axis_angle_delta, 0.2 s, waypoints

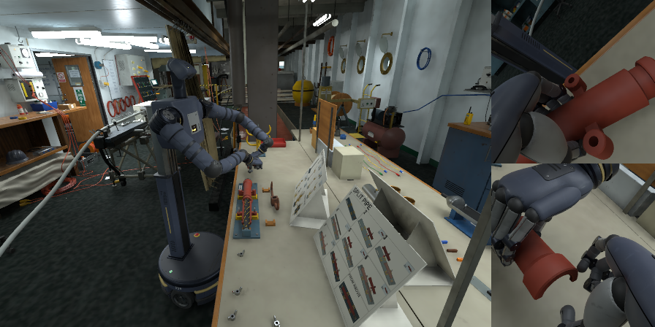R 417 237 66, -4 29 -96, 62 76 21, 28, tips 16 17 107, 16 77 107, 6 44 74, -10 40 66, -22 39 60. L 370 338 45, -5 -11 -99, 98 21 -7, 20, tips 15 -28 123, 21 -66 125, 4 -60 123, -12 -63 121, -27 -76 109. Base. Camera 767 -1207 708, -26 89 -37, 96 27 -3

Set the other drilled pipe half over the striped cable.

right position: -0.1 -0.1 0.0; rotation: 0.66 -0.74 0.13 0.1; gripper: 2.9; thumb: 0.0 0.0 0.0; index: 0.0 0.0 0.0; middle: 0.0 0.0 0.0; ring: 0.0 0.0 0.0; little: 0.0 0.0 -0.1
left position: -0.1 -0.1 0.3; rotation: 0.95 -0.30 0.04 0.1; gripper: 0.5; thumb: 0.1 -2.1 -0.6; index: -0.1 1.7 -0.5; middle: 0.0 0.1 -0.1; ring: 0.1 0.4 -0.1; little: 0.0 0.0 0.0
base: 0.0 0.0 0.0
